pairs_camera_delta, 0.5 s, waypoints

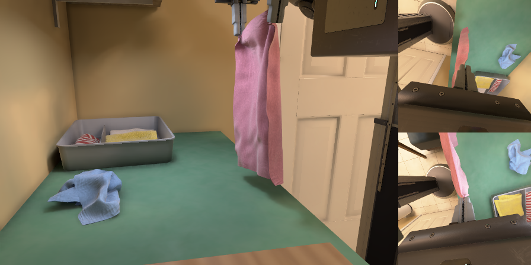R 100 -254 718, 3 100 7, -98 4 -18, 2. L 138 -211 521, -4 90 43, -98 4 -17, 2. Base. Camera 301, 0 -97 -24

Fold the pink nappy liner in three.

R: position x=+0 y=+0 z=+0 grip=+3 | L: position x=+0 y=+0 z=+0 rotation rx=+0.0 ry=-0.1 rz=+0.0 grip=-2 | base forward=+0 left=+0 turn_left=+0.0
